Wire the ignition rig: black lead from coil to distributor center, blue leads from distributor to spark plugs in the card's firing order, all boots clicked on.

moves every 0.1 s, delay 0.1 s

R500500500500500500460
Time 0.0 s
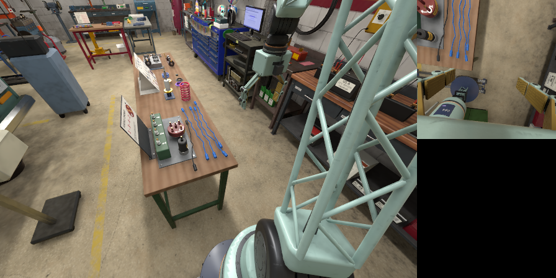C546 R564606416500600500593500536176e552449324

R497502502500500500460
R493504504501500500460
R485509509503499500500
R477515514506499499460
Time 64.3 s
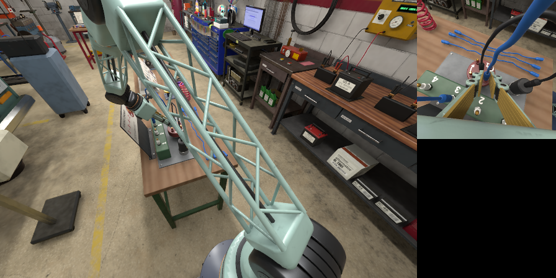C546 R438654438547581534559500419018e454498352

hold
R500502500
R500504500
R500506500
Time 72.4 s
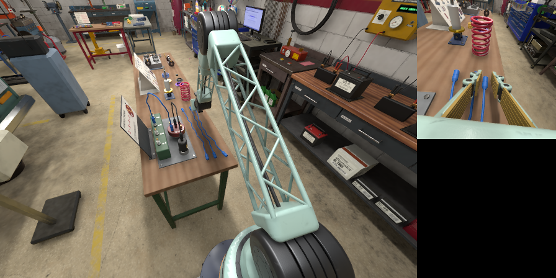C546 R472681526477557579596500528030e507530404

R500515499
R500509500
R500504500
hold
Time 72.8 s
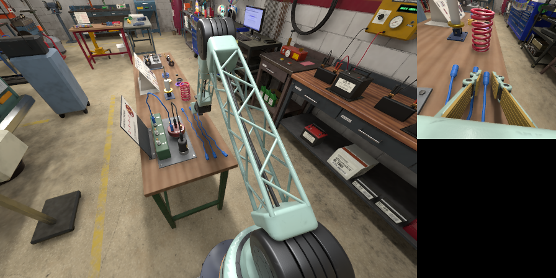C546 R472687526477557579596500528030e506534406

hold
R500499500500500500470
hold
hold
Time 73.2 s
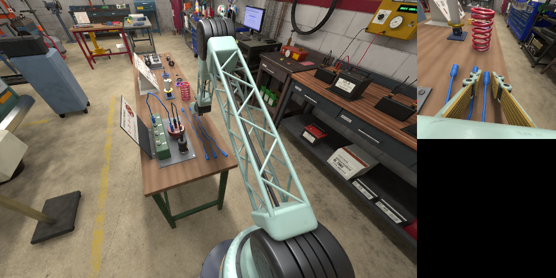C546 R472687526477557579596500528030e506535406

hold
hold
hold
hold
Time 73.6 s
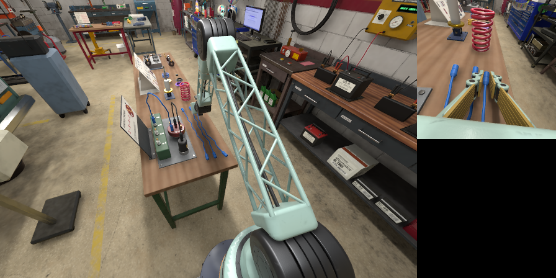C546 R472687526477557579596500528018e506535406

hold
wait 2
R500495500
R499488499499500500500
R497478496495502502500
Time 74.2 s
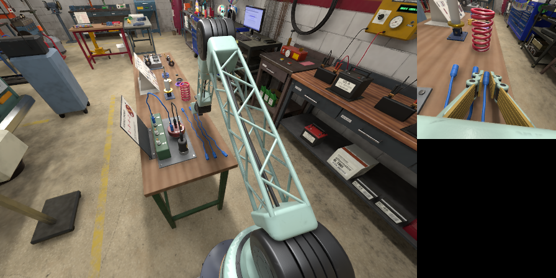C546 R472687526477557579596500528017e506534405

R495471493491505504500
R492464490487508505500
R490461486484510506500
R487461483483511507500
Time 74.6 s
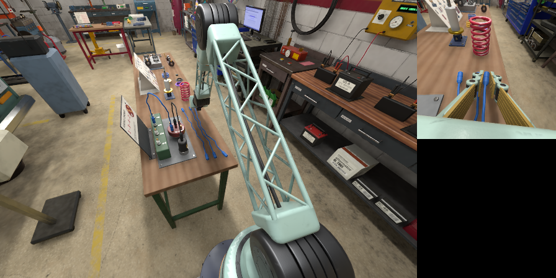C546 R470676524478563575597508522017e506523400

R485463481483511508500
R481468480483510508500
R477471480483510508500
R473474480482509508500
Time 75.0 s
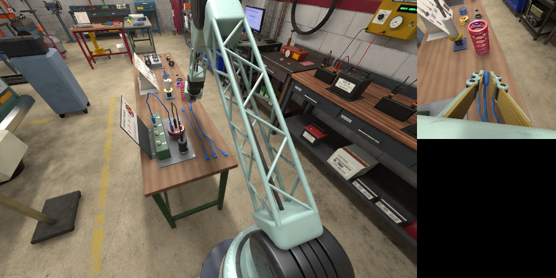C546 R466662517481575564598520505017e504507390

R470477480482509508500
R468480480482509508500
R468483480482508508500
R467485480482508508500
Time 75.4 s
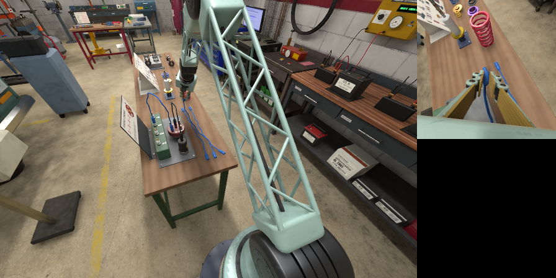C546 R455652509480586547595529486017e501502384

R468487481482508508500
R467488481481507508500
R467490481480507508500
R467490480480506507500
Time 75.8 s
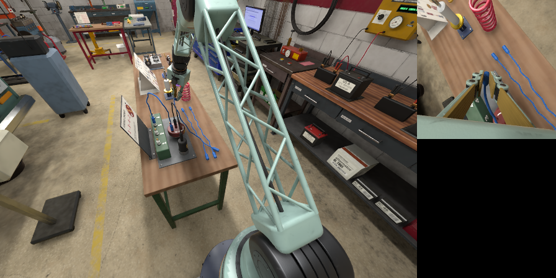C546 R441645500476593526588533465017e497503384

R467491480480506507500
R466493479480505507500
R466495479480505506500
R467498477479504505500
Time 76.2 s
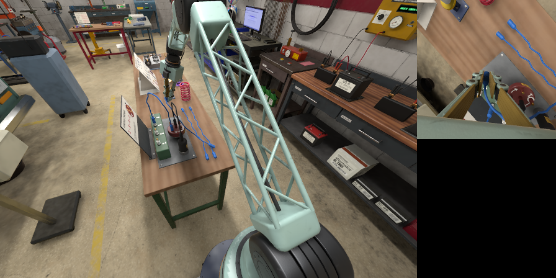C546 R427641492470595503581528448017e493512389

R468500476478503505500
R469504475478502505500
R470508475478501504500
R473512476479500503500
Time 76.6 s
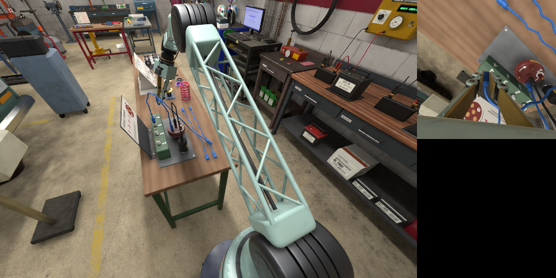C546 R416640483466592482577517439017e488527396

R477515479481499502500
R485515486486499502500
R493513493491500502500
R498508498
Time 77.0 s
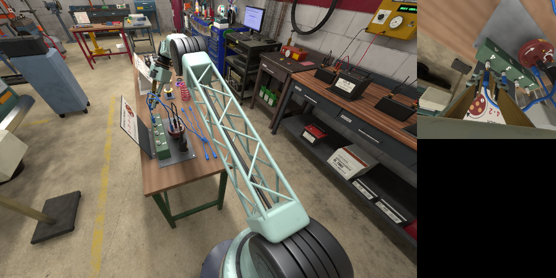C546 R405644474464584459577502436017e482549403

R500504500
R500501500499500500500
hold
hold
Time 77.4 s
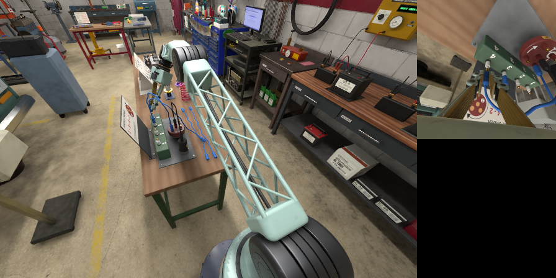C546 R405646473463581455577500436017e482554405

R500504500
R500508500500499500500
R500511499
R500511499
